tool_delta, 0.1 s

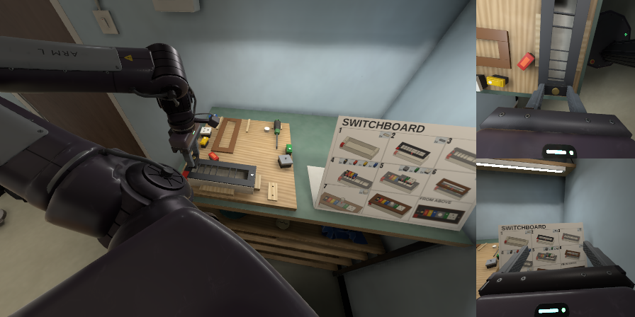R 443 219 80, 36 7 93, 93 -11 -35, 110. L -149 384 362, 1 100 0, -14 0 -99, 43. Base. Head 50 47. Camera 1365, 0 73 68, 100 0 0

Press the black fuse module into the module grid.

R500500500500500500500 L495501502499499502490 B500500500
